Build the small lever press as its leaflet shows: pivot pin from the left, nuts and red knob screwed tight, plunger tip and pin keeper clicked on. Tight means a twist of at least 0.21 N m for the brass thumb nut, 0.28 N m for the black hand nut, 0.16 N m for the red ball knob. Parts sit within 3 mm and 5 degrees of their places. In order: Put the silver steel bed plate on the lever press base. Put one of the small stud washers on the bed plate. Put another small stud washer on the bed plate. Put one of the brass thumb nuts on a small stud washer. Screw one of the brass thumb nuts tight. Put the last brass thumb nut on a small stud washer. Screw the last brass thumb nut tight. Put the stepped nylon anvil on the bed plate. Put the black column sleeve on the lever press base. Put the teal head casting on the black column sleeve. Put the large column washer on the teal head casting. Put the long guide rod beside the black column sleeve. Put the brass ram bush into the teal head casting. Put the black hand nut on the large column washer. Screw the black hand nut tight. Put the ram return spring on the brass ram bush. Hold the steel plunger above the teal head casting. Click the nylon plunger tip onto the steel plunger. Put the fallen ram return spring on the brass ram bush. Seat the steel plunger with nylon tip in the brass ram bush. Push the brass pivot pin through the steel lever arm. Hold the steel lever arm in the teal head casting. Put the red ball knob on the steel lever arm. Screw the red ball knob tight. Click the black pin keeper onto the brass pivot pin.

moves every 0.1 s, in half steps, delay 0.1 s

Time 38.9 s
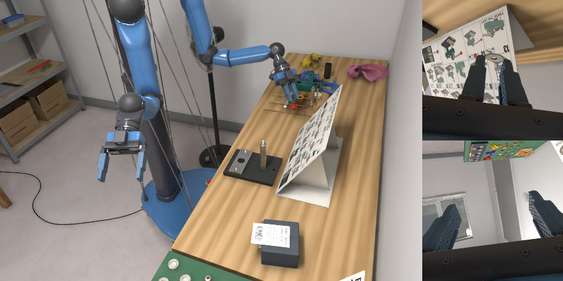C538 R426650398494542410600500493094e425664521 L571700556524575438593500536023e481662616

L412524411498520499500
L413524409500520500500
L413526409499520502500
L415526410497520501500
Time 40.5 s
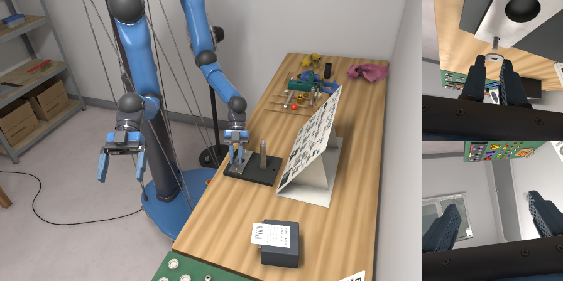C538 R426650398494542410600500494094e425664521 L503722484489574434599500484023e479659595

hold
hold
L501500498
hold
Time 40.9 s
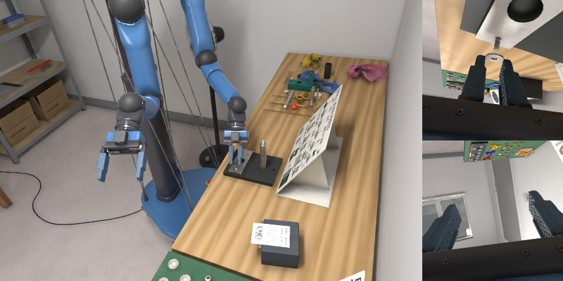C538 R426650398494542410600500494094e425664521 L503722484489574434599500484023e479659595

L501502498
L500508500
L500514500
L500516500
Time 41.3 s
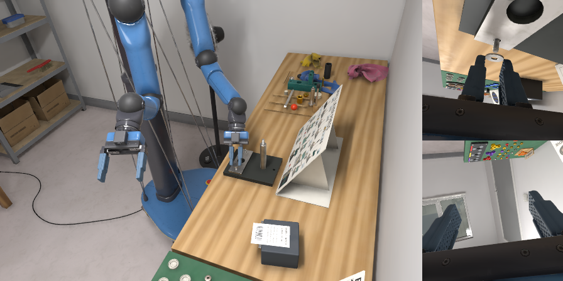C538 R426650398494542410600500494094e425664521 L503723484489574434599500484023e479659594

L500516500
L500518500
L500524500
L500526500
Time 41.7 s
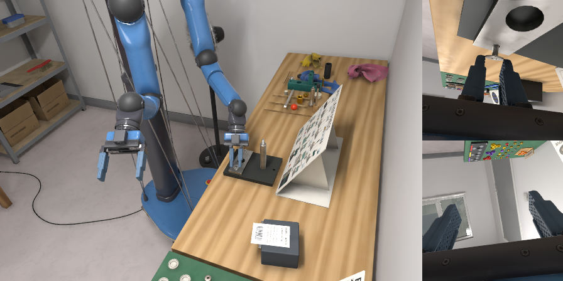C538 R425650398494542409600500494094e425663521 L503725484489573433599500484023e479658593

L500526500
hold
L500524500503500499500
hold
L500522500
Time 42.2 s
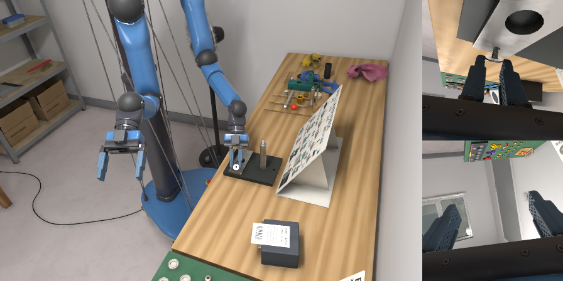C538 R425650399494542409600500494094e425663521 L503726484490573432599500484023e480658593

L500516500
L500504500
L502492501504500500500
L502480501
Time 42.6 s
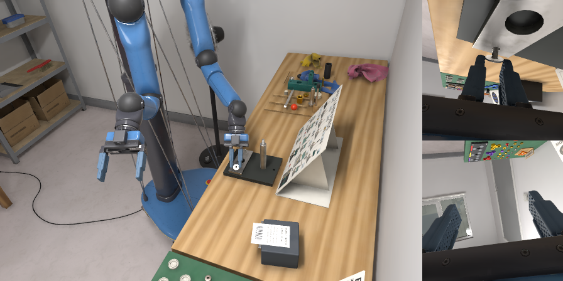C538 R426650398494542410600500494094e425664521 L503726484490573433599500484023e479659593

L501474503
hold
L498498504500500500500
hold
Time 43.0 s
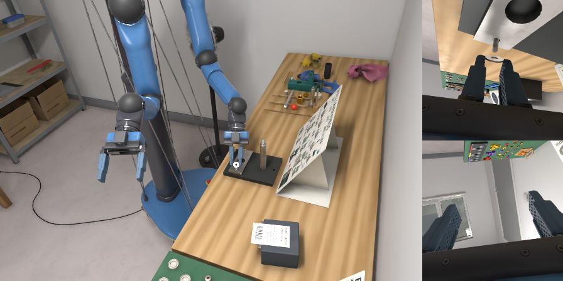C538 R426650398494542410600500494094e425664521 L503723484490574434599500484023e479659594

hold
hold
hold
L499498497
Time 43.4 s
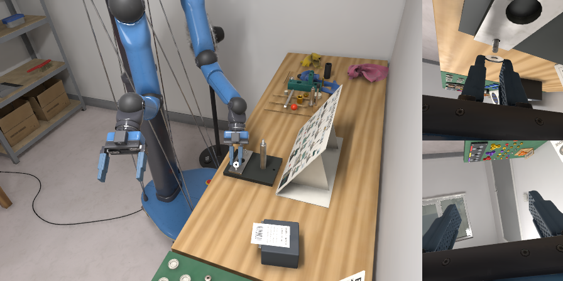C538 R426650398494542410600500494094e425664521 L503723484490575434599500484023e479659594

hold
L500500500
hold
hold
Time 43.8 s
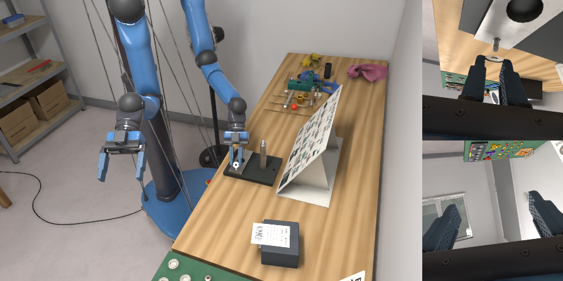C538 R426650398494542410600500494094e425664521 L503723484490574434599500484023e479659593

L501504503
L500506504497500501500
L500506504
L501506503
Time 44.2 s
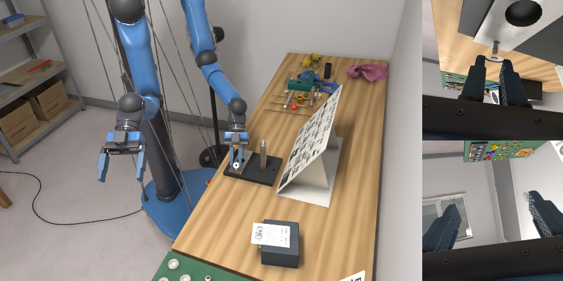C538 R426650398494542410600500494094e425664521 L503724484489574433599500484023e479659594

L500504500
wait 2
L499504502
L499508502
L499512502
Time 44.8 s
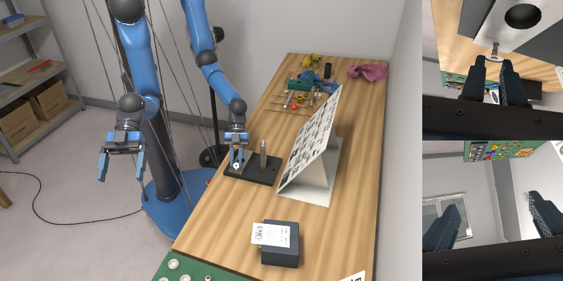C538 R426650398494542410600500494094e425664521 L503724484489573433599500484023e479659594

L498518504
L499500502
hold
hold
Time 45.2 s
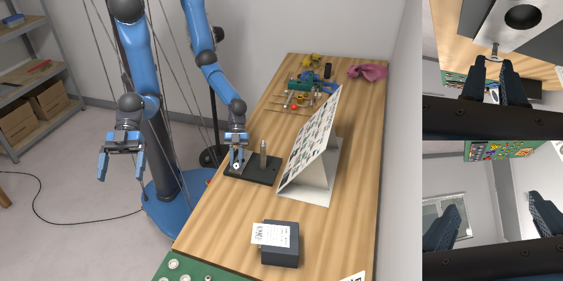C538 R425650398494542410600500494094e425664521 L503724484490573432599500485023e479659594

hold
hold
hold
L499502502
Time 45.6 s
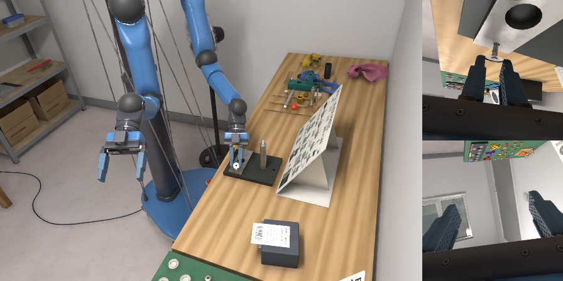C538 R426650398494542410600500494094e425664521 L503724484489573433599500484023e479659594

L499506502
L499510502
L500500500
L499500502
hold
